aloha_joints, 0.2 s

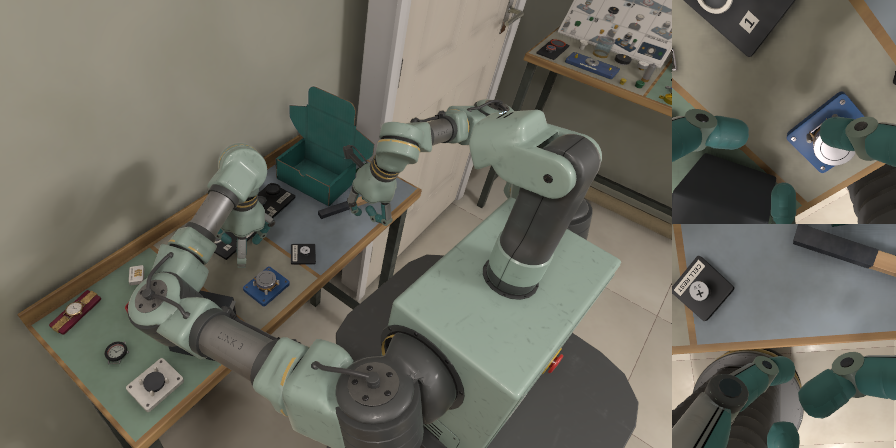R joints 76 48 -72 136 -152 123 -20, 424 -193 128, 30 3 -95, -47 -86 -17, 9, tips 0 0 147, 17 9 109, -17 9 108. L joints 74 16 -69 91 118 -134 -161, 537 55 99, 10 3 -99, -15 -99 -5, 52, tips 0 34 137, 29 -17 135, -29 -17 135. Torso joints 379. Base. Camera -68 442 918, 46 -52 -72, -71 -70 5
[1.297, 0.282, -1.205, 1.591, 2.055, -2.338, -2.803, 0.37, 0.000, 0.034, 0.137, 0.029, -0.017, 0.135, -0.029, -0.017, 0.135, 1.325, 0.831, -1.249, 2.372, -2.646, 2.151, -0.343, 0.07, 0.000, 0.000, 0.147, 0.017, 0.009, 0.109, -0.017, 0.009, 0.108, 0.379, 0.000, 0.000, 0.000]

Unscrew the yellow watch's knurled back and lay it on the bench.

[1.280, 0.273, -1.201, 1.607, 2.081, -2.356, -2.784, 0.36, 0.000, 0.036, 0.138, 0.029, -0.017, 0.134, -0.029, -0.017, 0.134, 1.323, 0.831, -1.250, 2.372, -2.648, 2.150, -0.343, 0.07, 0.000, 0.000, 0.147, 0.017, 0.009, 0.108, -0.017, 0.009, 0.108, 0.380, 0.000, 0.000, 0.000]
